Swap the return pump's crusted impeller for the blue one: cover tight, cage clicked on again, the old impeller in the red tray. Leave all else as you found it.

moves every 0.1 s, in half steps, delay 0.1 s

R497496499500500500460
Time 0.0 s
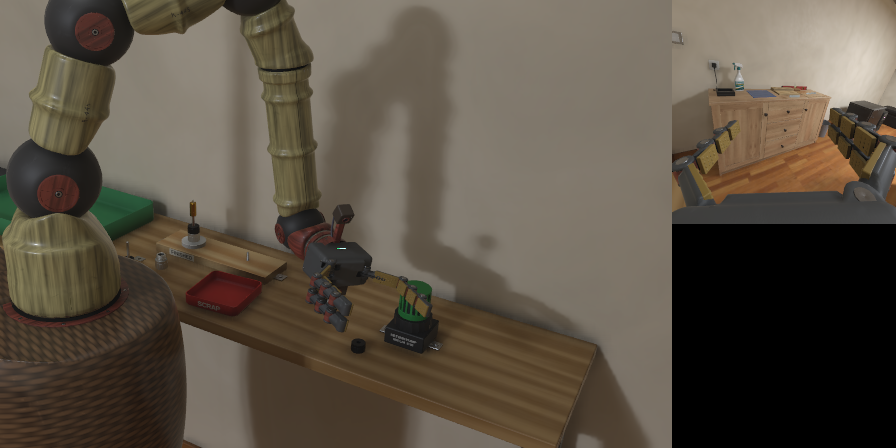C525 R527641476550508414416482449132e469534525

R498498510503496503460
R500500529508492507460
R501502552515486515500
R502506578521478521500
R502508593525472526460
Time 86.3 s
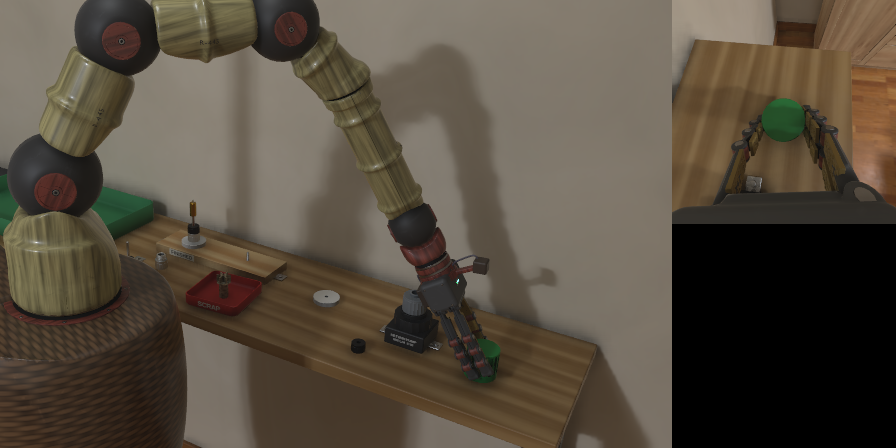C525 R575693532551585483468500405057e482549523

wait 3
R496476500500498500500
R496450500500496500500
R498418501500494500500
R495400502500492500500
R484390509500488500500
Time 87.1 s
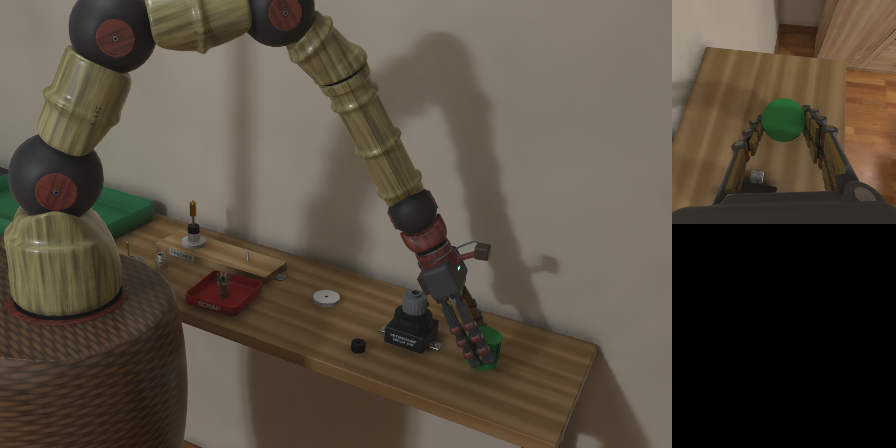C525 R575681532552584485472500404057e477537521

R471396519499486503500
R450420540499488503500
R432450559500490500500
R417478570500492500500
R414492572500492500500
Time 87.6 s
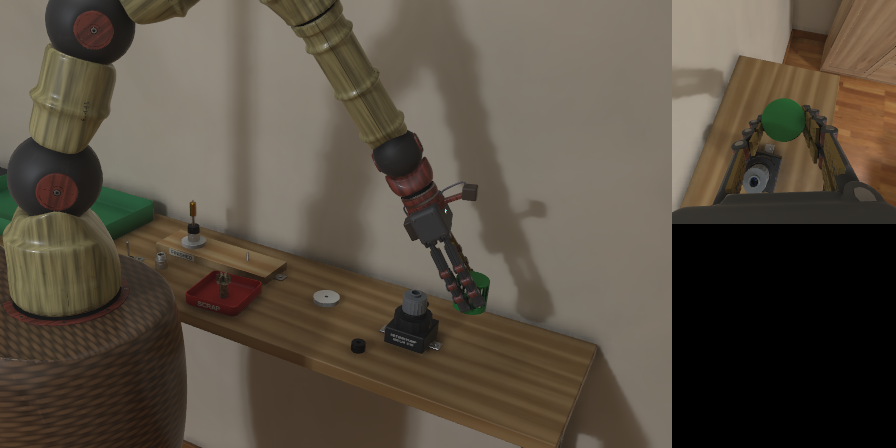C525 R563661542553584490482500402057e462522522

R420504567501492502500
R433510556501492502500
R452526539501494502500
R469542523
R484546509501498497500
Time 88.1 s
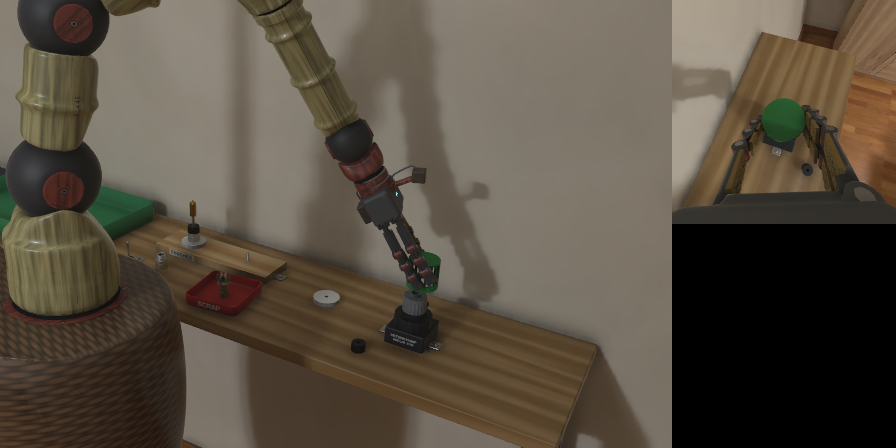C525 R546665557553585493488500401057e456524528

R493540503500498496500
R493530499499500494500
R495522498499500494500
R497510499500500496500
hold
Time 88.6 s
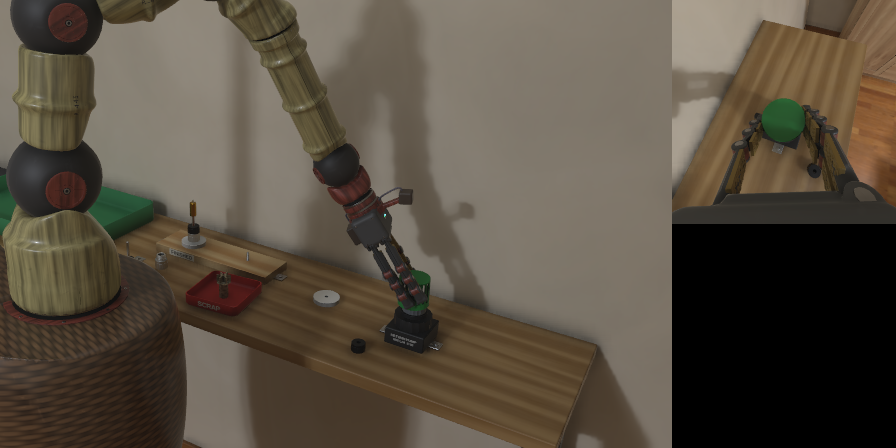C525 R544675558556582493488499401057e455531529

hold
hold
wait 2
R498498496
hold
hold
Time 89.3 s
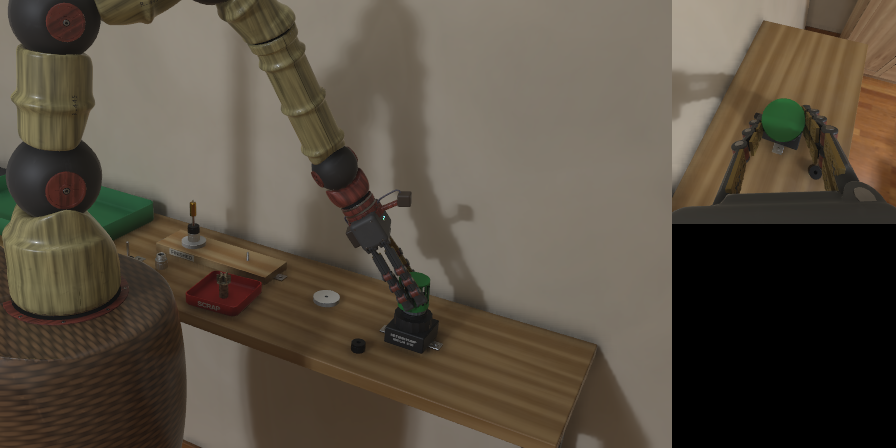C525 R544675558557582493488500401057e455531529

R499496498
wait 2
R499504498
R499510498
R499512498
R499506498
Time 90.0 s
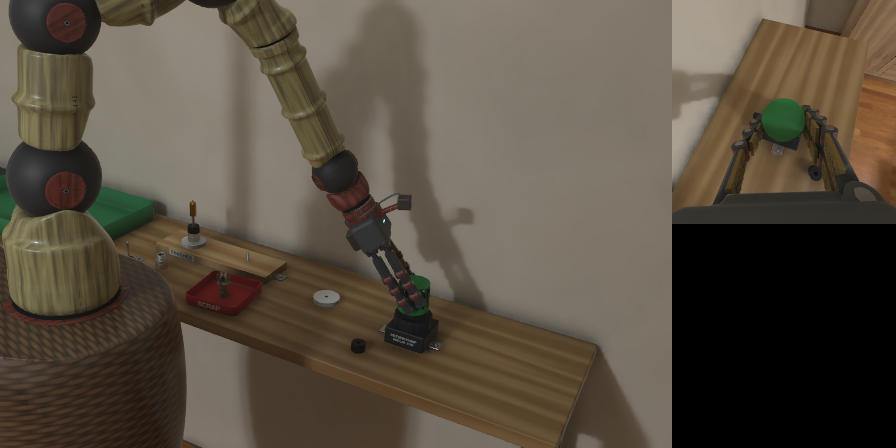C525 R545677558557582493488500401057e456533530

R501502497
R501502497
R501502497502500504500
R501502497501500506500
R499500498501500506500
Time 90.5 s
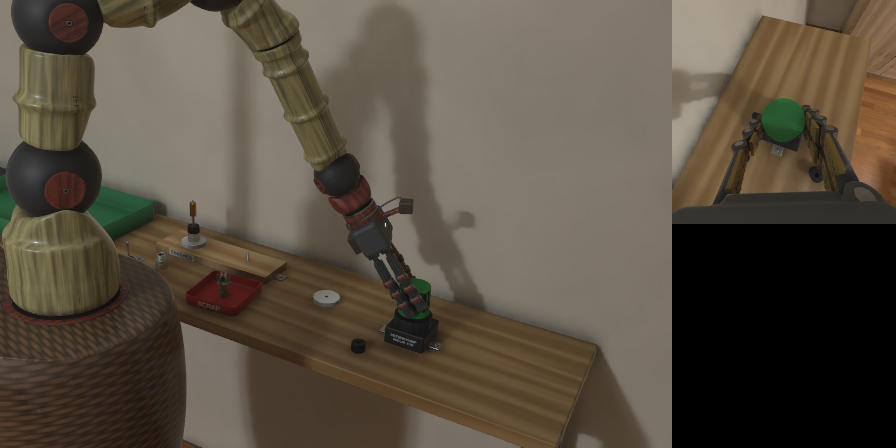C525 R545678557555583494488500401057e458533530

R497500499500500504500
hold
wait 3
R499500498
R499506498
R497510499
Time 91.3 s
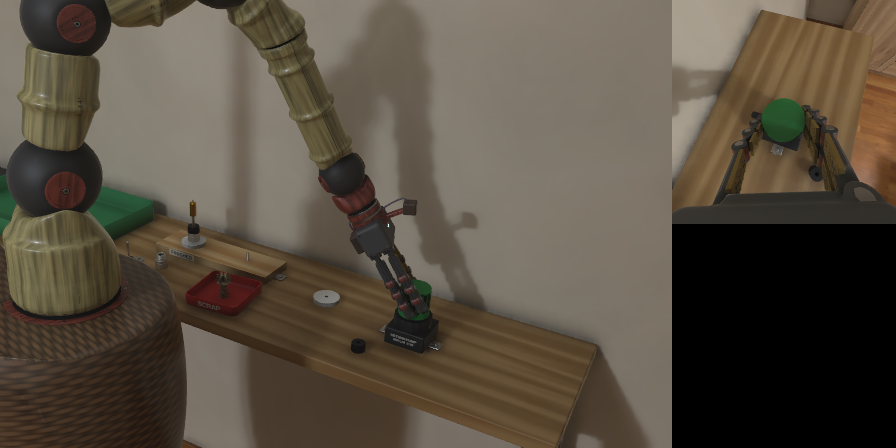C525 R545679557553584494488500401057e459533530

R497514497
R497520497
R498524496
hold
hold
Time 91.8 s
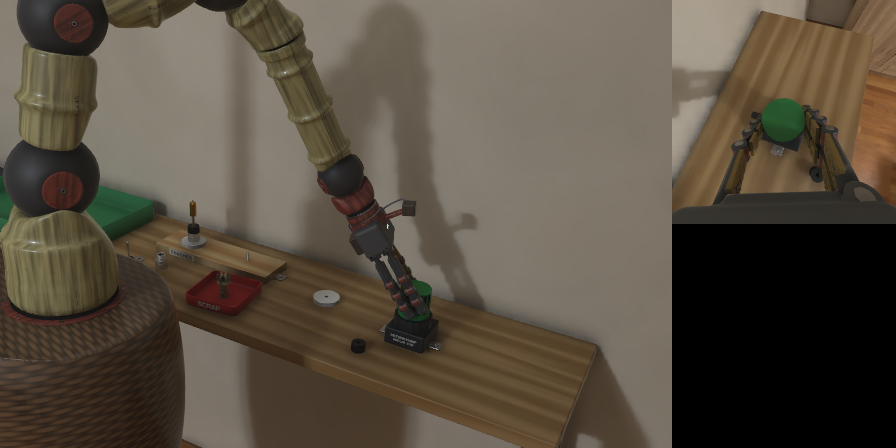C525 R545679558554584494488500401057e460534531

R497514497
R497506497
R497500497
R497494497
R497492497
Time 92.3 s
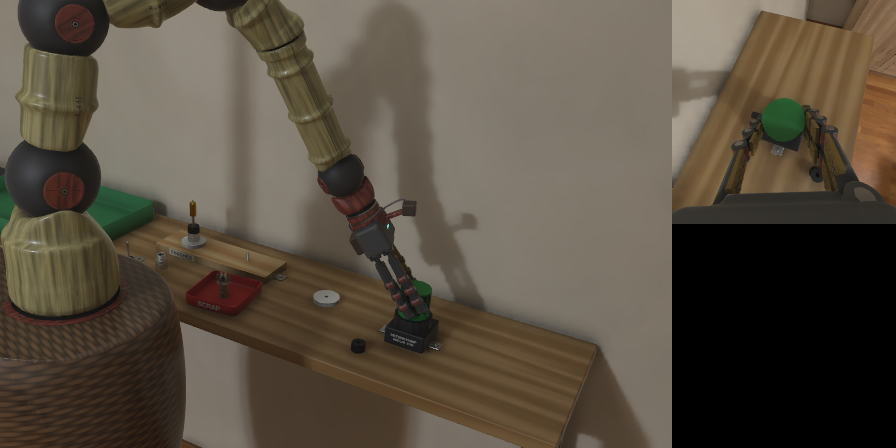C525 R545679558554584494488500401057e459533530

hold
hold
R497496497500500500500
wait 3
R497496497500500500521
hold
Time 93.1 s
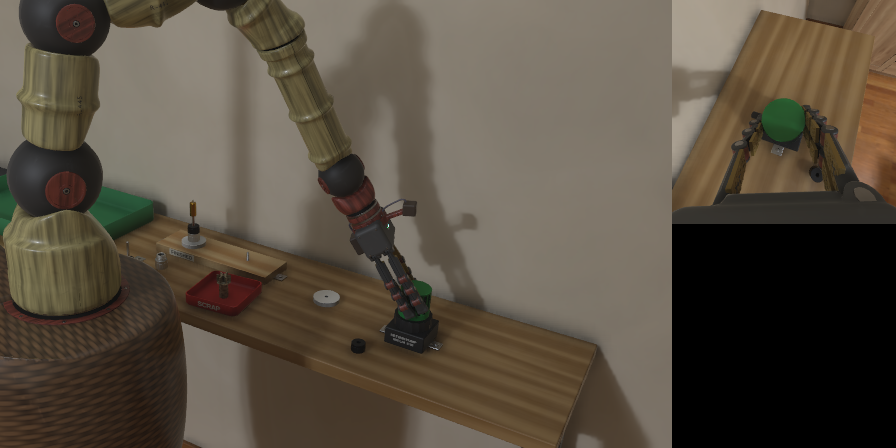C525 R545679557554584494488500401057e459533530

hold
hold
hold
hold
hold
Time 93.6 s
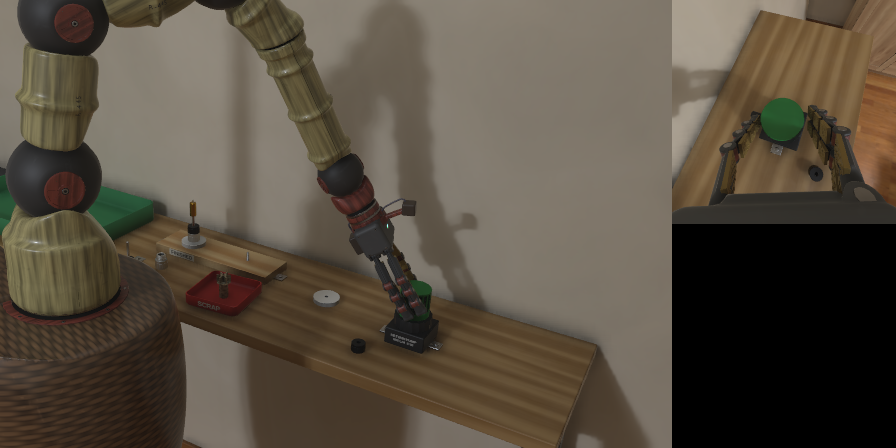C525 R545679557553584494488500401078e459533530

hold
hold
hold
R489476500501500502518
R478452501
R468424501
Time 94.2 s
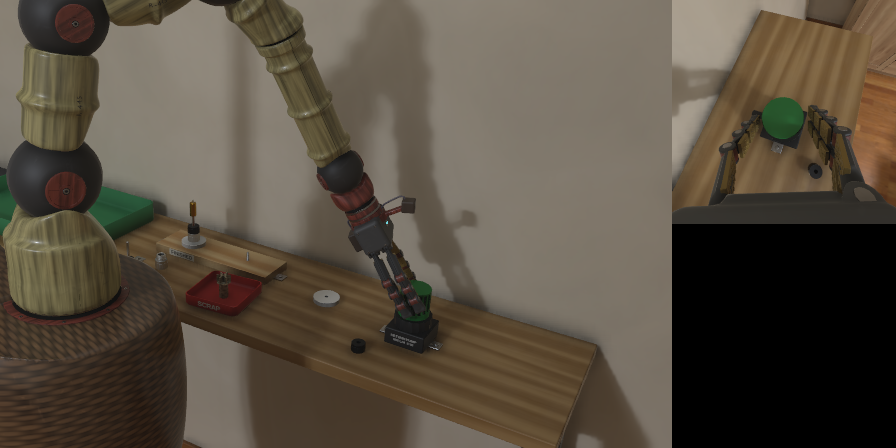C525 R543674558553585494488501401078e456529529

R459408501
R458400504
R460404505498500501500
R469418503
R477436502
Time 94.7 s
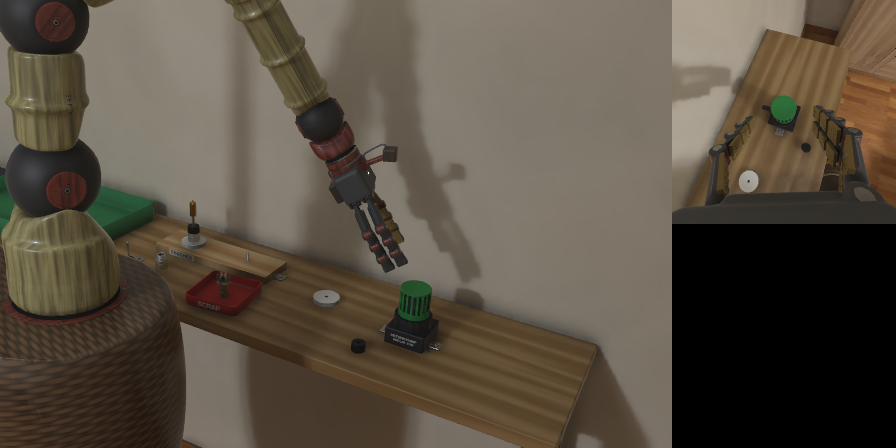C525 R534652559554584494488500401096e444514524

R482456499
R488470499
R495484498
hold
hold
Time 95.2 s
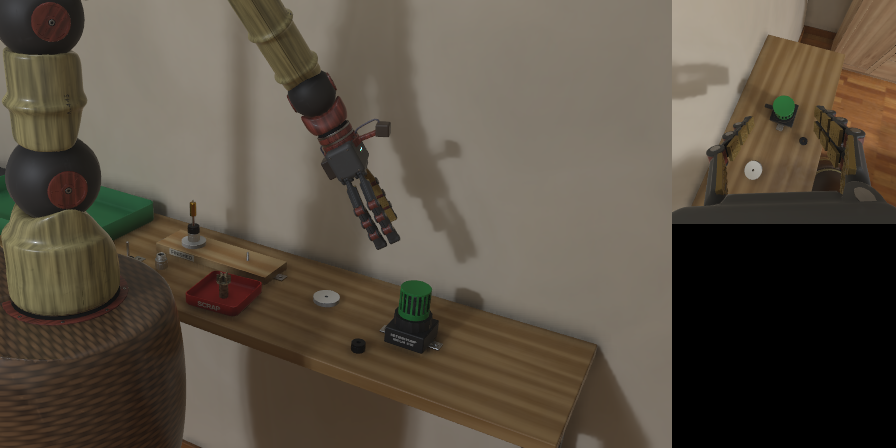C525 R531644559553585494488500401096e438507521

hold
hold
hold
hold
hold
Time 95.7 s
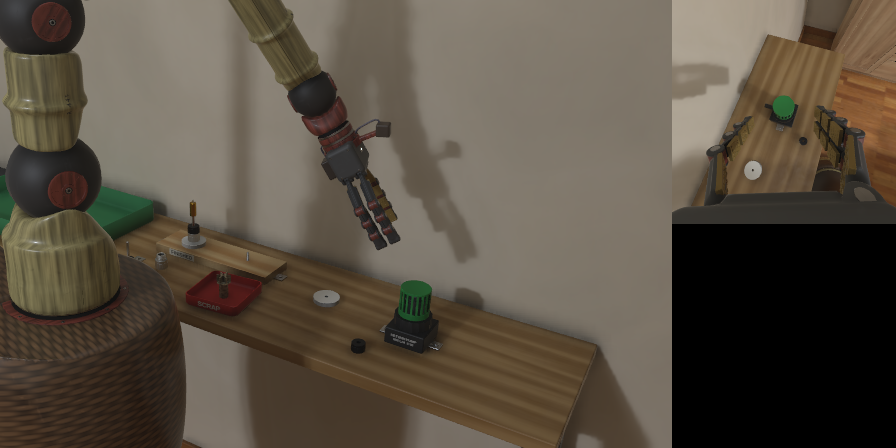C525 R531644559553585494488500401096e438507521

hold
hold
hold
hold
hold
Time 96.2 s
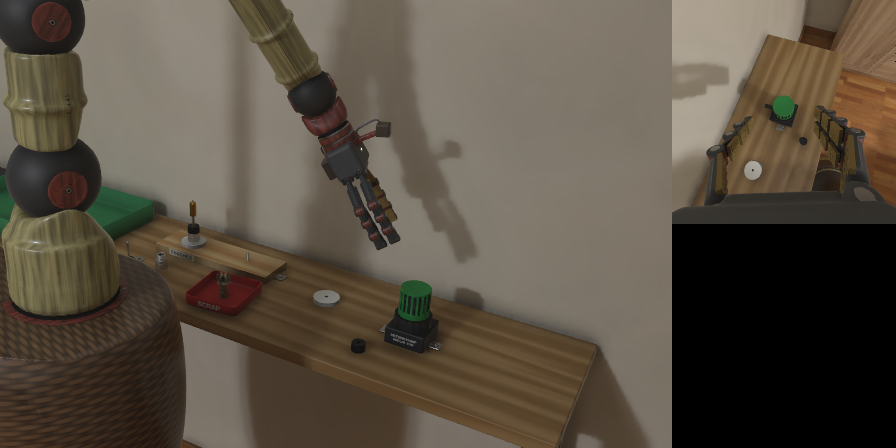C525 R531644559553585494488500401096e438507521

done
